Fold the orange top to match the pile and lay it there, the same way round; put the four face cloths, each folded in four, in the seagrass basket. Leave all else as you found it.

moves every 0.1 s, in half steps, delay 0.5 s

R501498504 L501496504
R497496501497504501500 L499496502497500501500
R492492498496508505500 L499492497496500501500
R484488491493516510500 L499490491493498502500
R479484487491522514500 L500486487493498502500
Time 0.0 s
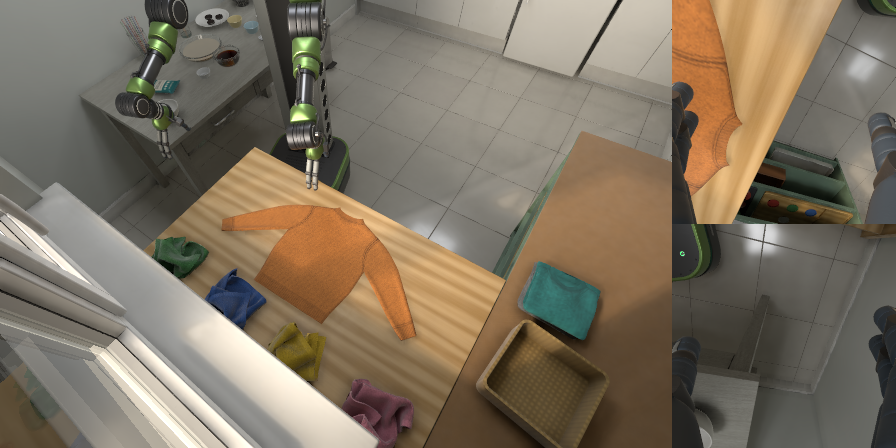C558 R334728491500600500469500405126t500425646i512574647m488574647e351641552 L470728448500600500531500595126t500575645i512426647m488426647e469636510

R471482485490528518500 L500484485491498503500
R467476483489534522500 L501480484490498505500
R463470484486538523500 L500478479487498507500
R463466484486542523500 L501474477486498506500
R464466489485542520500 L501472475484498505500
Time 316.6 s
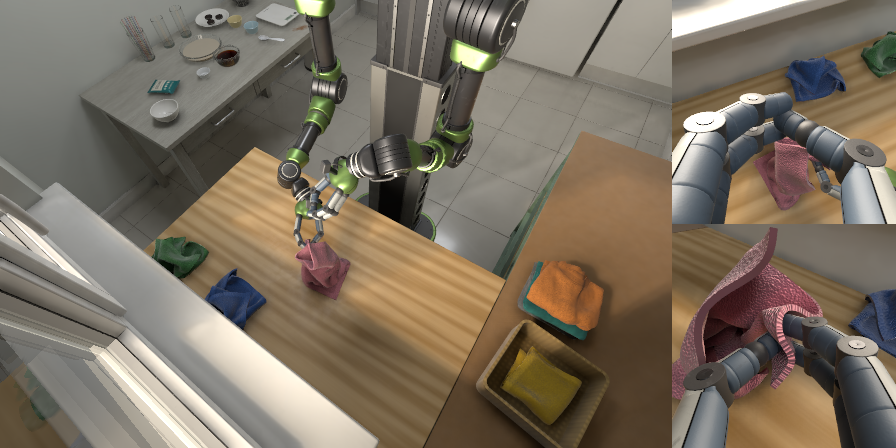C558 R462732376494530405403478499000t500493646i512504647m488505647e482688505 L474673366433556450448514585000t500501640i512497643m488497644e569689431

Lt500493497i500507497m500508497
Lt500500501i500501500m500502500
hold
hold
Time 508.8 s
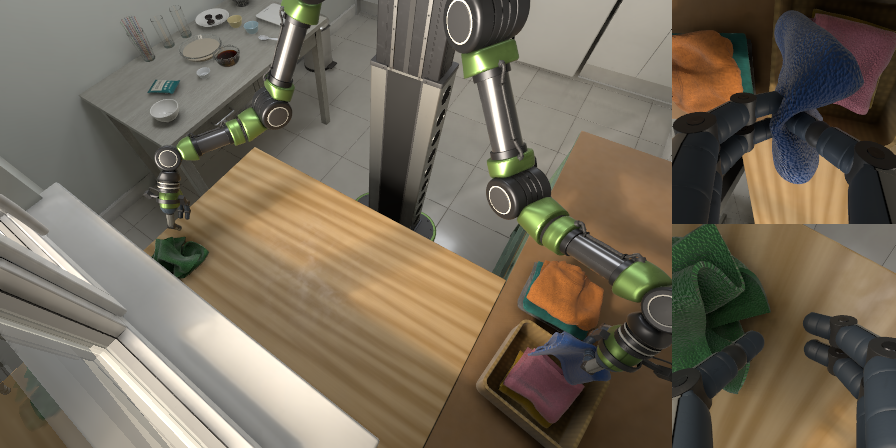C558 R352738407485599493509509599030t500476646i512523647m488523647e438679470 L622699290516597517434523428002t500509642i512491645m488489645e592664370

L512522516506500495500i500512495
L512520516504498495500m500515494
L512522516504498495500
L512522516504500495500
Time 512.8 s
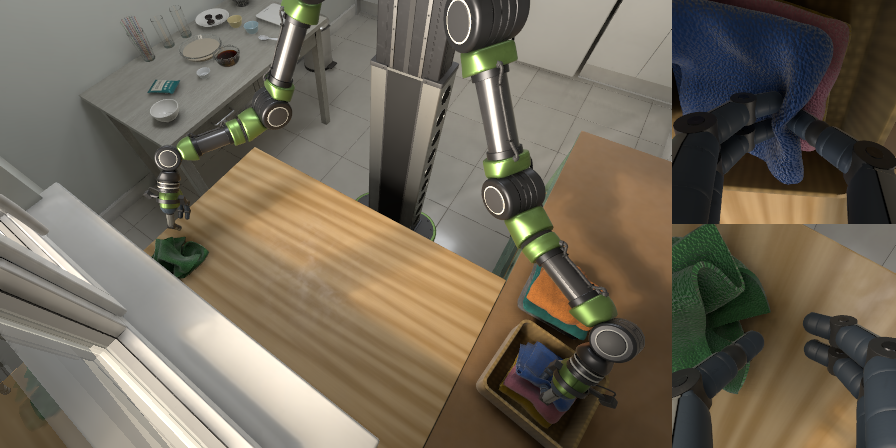C558 R352738407485599493509509599030t500476646i512523647m488523647e438679470 L609733277500600500432500426002t500509643i512491645m488490645e590665370

hold
L499498502
hold
hold
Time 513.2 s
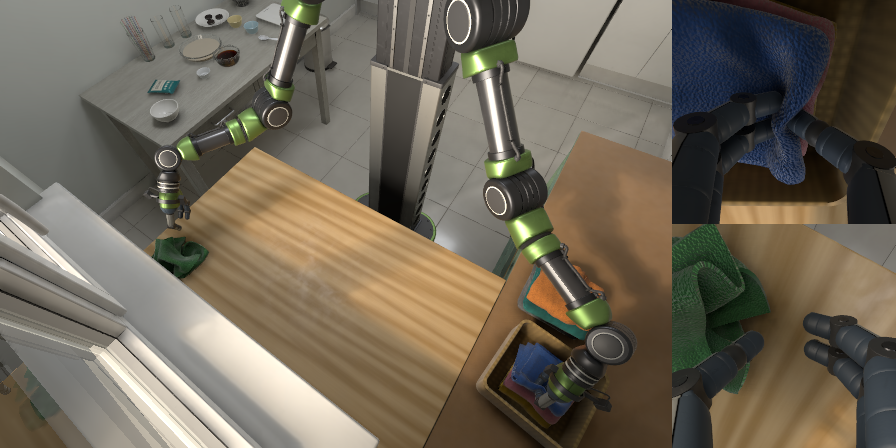C558 R352738407485599493509509599030t500476646i512523647m488523647e438679470 L607736275496600496432494427002t500510643i512491645m488490645e590664369

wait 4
Lt500485493i500512495m500514494
L498498499t500493497i500505498m500507497
L498496499t500505501i500494501m500495500
Lt500509502i500492501m500493501
L498494499t500515502i500486501m500487501
L498492499t500511502i500490501m500491501
L498490499t500511501i500489501m500490501
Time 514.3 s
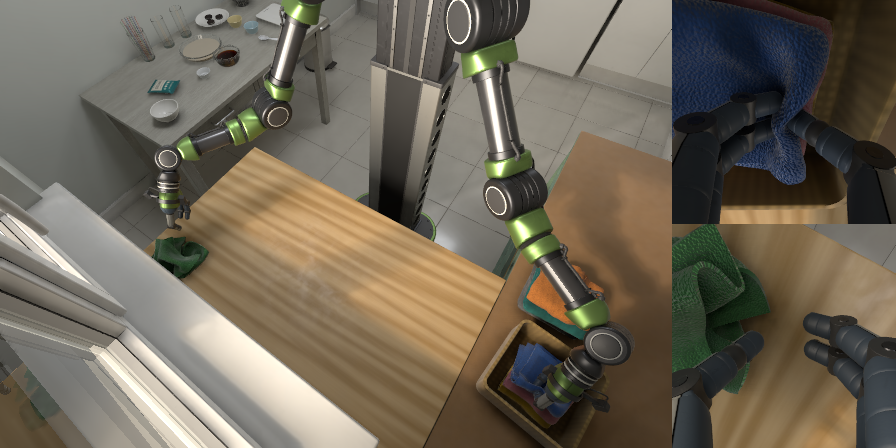C558 R352738407485599493509509599030t500476646i512523647m488523647e438679470 L606737274496600495432493427002t500510643i512491645m488490645e590664369

L497488501t500504500i500495500m500495500
L497488501t500505500i500494500m500493500
L497486501m500496500
L496482499t500506500i500494500m500494500
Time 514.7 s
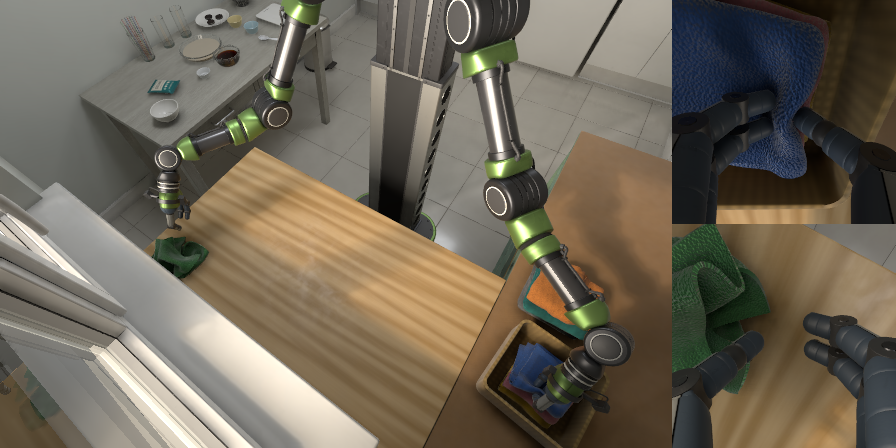C558 R352738407485599493509509599030t500476646i512523647m488523647e438679470 L606737274495600495432493427017t500518645i512483646m488483646e590664369

L495478496t500504500i500496500
L495474496t500506500i500494500m500494500
L495470496i500496500m500496500
L496464499t500506500i500494500m500493500
